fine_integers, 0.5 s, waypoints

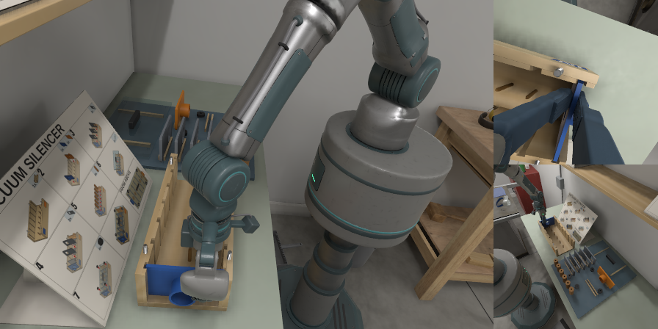R 403 455 86, 0 1 -100, -14 99 1, 8. Base. Camera 353 820 621, 2 -81 -58, -98 -12 14
40339,45540,8599,-2258,31333,159,835,0,0,0

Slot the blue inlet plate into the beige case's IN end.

40319,45851,9666,-2236,31265,-10,2017,12,8,0
